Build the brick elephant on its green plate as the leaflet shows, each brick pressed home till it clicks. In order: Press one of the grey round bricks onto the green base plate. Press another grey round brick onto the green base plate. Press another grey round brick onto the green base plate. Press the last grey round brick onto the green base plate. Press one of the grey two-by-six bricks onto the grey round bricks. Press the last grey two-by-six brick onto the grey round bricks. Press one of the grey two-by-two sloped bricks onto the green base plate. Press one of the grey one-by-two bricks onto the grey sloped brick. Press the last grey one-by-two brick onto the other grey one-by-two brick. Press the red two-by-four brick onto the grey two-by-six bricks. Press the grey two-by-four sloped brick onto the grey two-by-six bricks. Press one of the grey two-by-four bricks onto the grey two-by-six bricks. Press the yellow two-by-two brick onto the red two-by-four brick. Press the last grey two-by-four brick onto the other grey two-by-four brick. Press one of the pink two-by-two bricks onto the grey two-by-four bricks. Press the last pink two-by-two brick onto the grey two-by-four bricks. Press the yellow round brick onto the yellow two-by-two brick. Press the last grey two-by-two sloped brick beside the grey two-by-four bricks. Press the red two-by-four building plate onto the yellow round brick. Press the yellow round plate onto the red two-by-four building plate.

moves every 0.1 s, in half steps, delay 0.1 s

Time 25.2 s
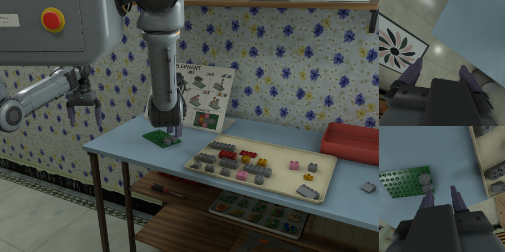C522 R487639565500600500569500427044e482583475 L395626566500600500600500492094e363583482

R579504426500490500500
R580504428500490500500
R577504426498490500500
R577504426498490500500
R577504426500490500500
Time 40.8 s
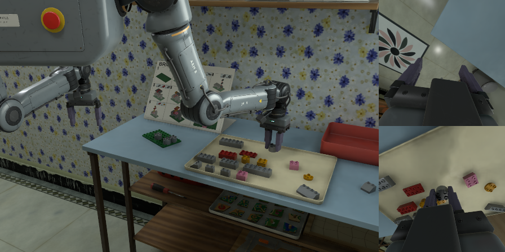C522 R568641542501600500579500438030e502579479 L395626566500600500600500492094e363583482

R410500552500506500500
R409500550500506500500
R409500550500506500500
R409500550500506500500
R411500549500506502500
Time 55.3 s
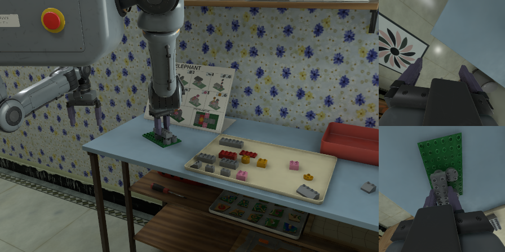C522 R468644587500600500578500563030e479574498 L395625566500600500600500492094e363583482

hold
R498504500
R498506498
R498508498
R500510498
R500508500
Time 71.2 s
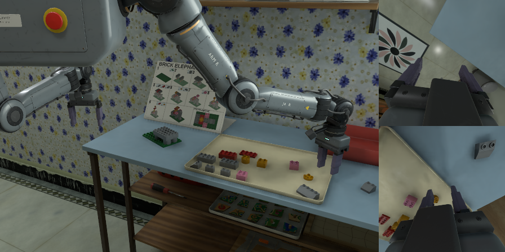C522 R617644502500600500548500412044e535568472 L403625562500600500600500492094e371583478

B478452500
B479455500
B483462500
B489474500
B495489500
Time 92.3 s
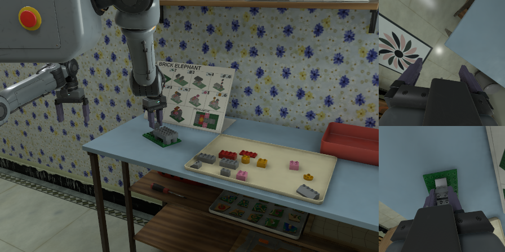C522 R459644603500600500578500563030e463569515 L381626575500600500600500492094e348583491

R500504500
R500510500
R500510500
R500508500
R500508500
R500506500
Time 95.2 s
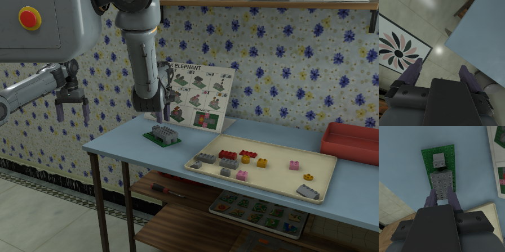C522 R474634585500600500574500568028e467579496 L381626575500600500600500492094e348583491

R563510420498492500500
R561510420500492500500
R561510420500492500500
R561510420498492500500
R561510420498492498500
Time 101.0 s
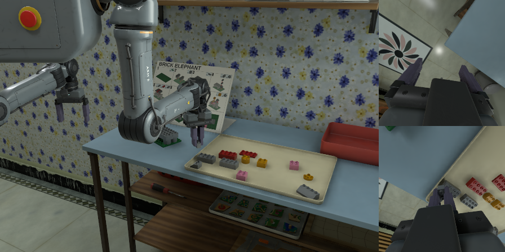C522 R500639550501600500597500524014e466584468 L381626574500600500600500492094e348583491

R438490584500550500500
R436492583500550500500
R436492583502552500500
R436490583502552500500
R436490583500550500500
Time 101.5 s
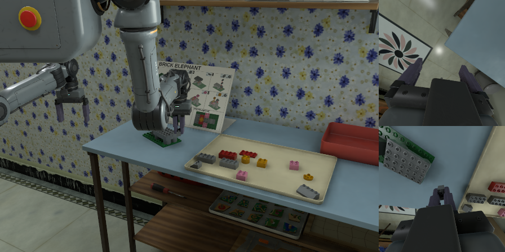C522 R483636573500600500597500475014e469582486 L381626575500600500600500492094e348583491

R436490585500550500500
R436492583500550500500
R437494580502550502500
R444502571502544500500e458456580
R455512558500536500500
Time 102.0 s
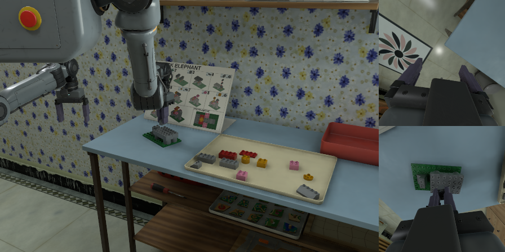C522 R465634596500600500574500433014e461572510 L381626575500600500600500492094e348583491

R470520538500524500500
R484524520500512500500
R493516507
hold
R500500500502500500500
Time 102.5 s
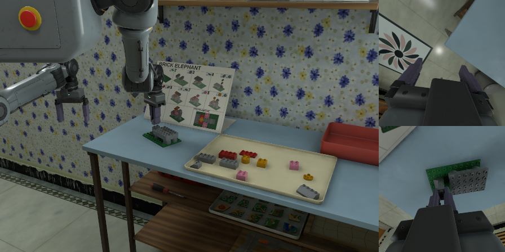C522 R459639603500600500563500422014e456566517 L381626575500600500600500492094e348583491

hold
hold
R502504500
R502510502
R502510502
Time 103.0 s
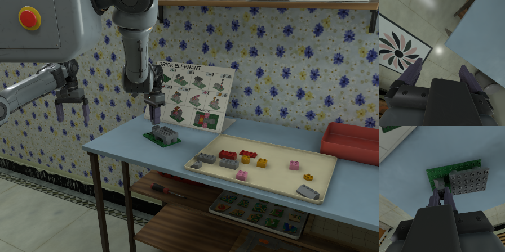C522 R460640603500600500563500422014e456566517 L381626575500600500600500492094e348583491

R500508500
R500508500500502500500
R500508500
R500508498
R501510496
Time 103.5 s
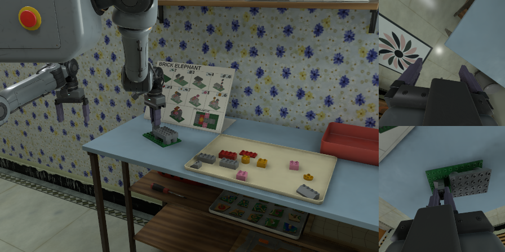C522 R460642604500600500562500422014e456566518 L381626575500600500600500492094e348583491

R501512494
R501510494
R501510494
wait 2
R500506496
R500502500498500500510
hold
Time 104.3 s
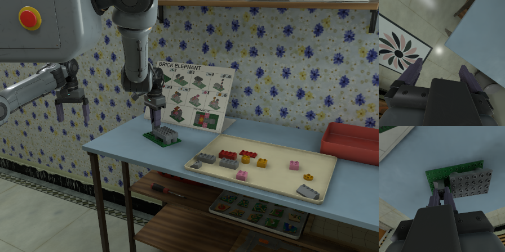C522 R460642604500600500562500422014e456566518 L381626575500600500600500492094e348583491

hold
hold
hold
hold
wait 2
R502480500
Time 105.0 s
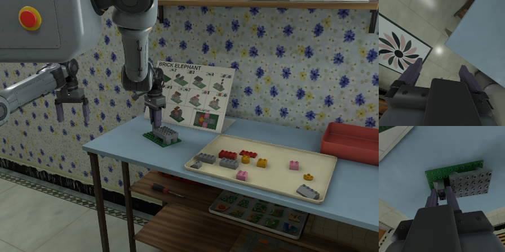C522 R460642604500600500562500422024e456566518 L381626575500600500600500492094e348583491

R504460498500502500520
R517456488500508500500
R531462476500514500500
R551478459500522500500
R568492447500530500500
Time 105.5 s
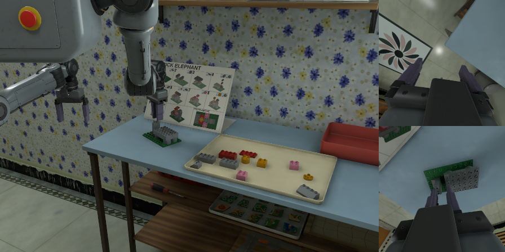C522 R466632598500600500553500416042e462571512 L381626575500600500600500492094e348583491

R575504440500534500500
R579512440498534500500
R579514440498534500500
R579514440500536500500
R579514438500536500500
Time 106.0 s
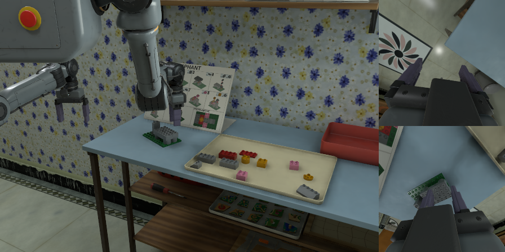C522 R486634583500600500526500404044e471578498 L381626575500600500600500492094e348583491

R579514438498536500500
R579514440498536498500
R579514440500534498500
R579514438500534500500
R579514438500536500500
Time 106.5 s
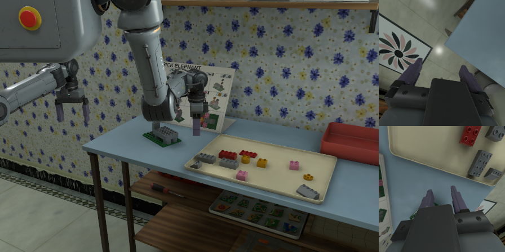C522 R508638566500600500492500400044e476581488 L381626575500600500600500492094e348583491

R579514440500536500500
R577514442500534500500
R568516447498530498500
R555518457498524498500
R539518471500518500500
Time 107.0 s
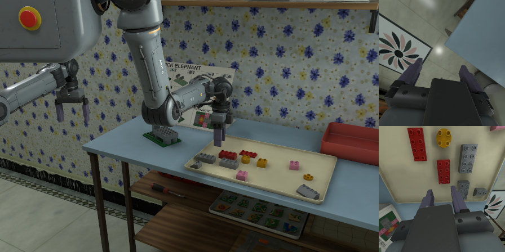C522 R529643549500600500460500408044e477581485 L381626574500600500600500492094e348583491

R524518483500510500500
R511512491500504498500
hold
hold
hold
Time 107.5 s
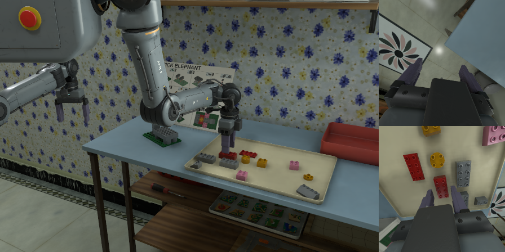C522 R533645547500600500455500411044e476581486 L381626574500600500600500492094e348583491

R500512502
R500524502
R498528500
R500524500
R500518500
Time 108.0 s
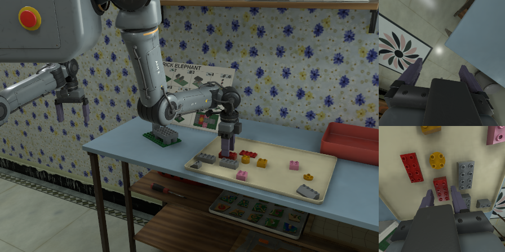C522 R533650547500600500455500411044e473581489 L381626575500600500600500492094e348583491

R500510500
R500504500
hold
R500500500500500500460
R500500500500500500460
R500500500500500500460
hold
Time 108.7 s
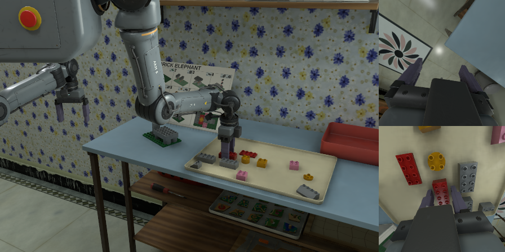C522 R533652547500600500455500411044e472581490 L381626575500600500600500492094e348583491

hold
R500500500500500500467
hold
hold
R495480505500496500500
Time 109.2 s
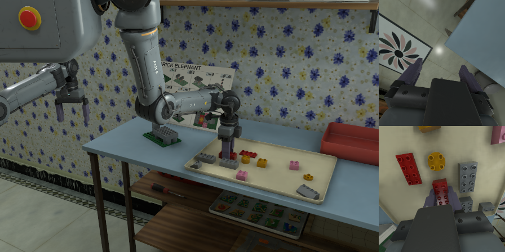C522 R533652547500600500455500411030e472581490 L381626575500600500600500492094e348583491

R485462512500492500500
R467458524500482500500
R446462537500472502500
R433470545500466502500
R431480547500464500500
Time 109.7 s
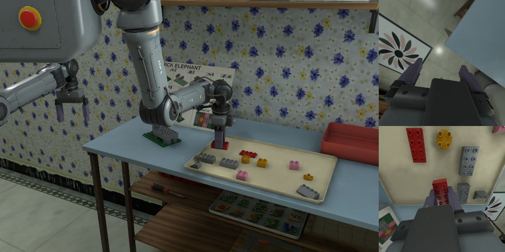C522 R520642556500600500478500403030e475582485 L381626575500600500600500492094e348583491

R431484547500464500500
R430486549500462502500
R430486549500462502500
R430486549500464500500
R431486547500464500500
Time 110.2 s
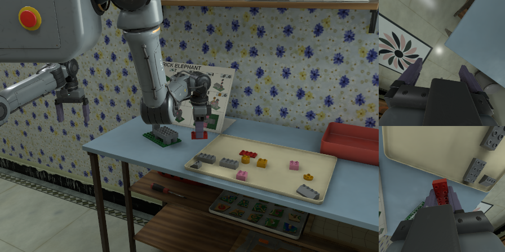C522 R500638569500600500513500401030e474581488 L381626575500600500600500492094e348583491

R431486547500462500500
R431486547500464500500
R432486549500464502500
R431488547500464502500
R431492547502464500500
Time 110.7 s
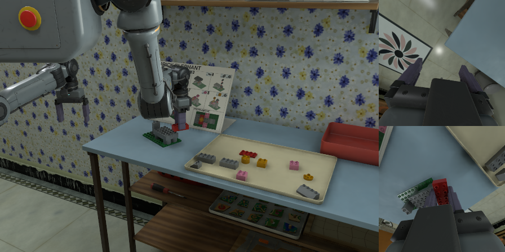C522 R481634582500600500547499412030e470579496 L381626575500600500600500492094e348583491

R439502542502468500500
R448512535500474502500
R467520522500482502500
R483524512500490500500
R492518503
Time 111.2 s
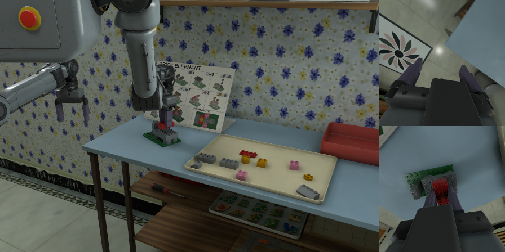C522 R471638589500600500562500422030e464576503 L381626575500600500600500492094e348583491

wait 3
R502500500
hold
R502500500
hold
R502500500
hold
hold
